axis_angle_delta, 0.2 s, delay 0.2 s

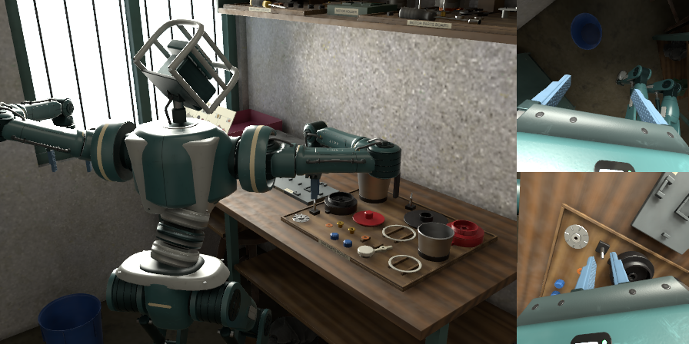R 305 -329 82, -1 0 -100, 100 -1 -1, 26. L 195 476 160, -1 0 -100, 17 -99 0, 110. Base. Camera -1211 -536 779, 90 23 -38, 24 -97 -3

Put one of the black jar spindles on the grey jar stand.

right position: 0.0 -0.1 -3.6; rotation: 0.83 -0.55 0.10 0.4
left position: 0.0 0.0 0.0
base: 0.0 0.0 0.0
